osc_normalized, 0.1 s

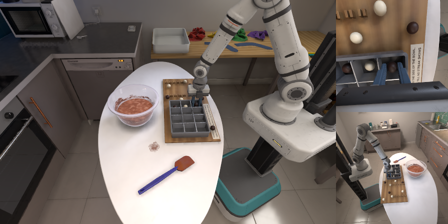R 345 -288 51, 0 1 -100, -92 40 0, 26. Base. Camera 818 307 688, -32 -65 -69, -90 44 1

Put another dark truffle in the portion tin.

[-0.001, 0.001, -0.015, 0.000, 0.000, 0.000, 0.52, 0.000, 0.000, 0.000]
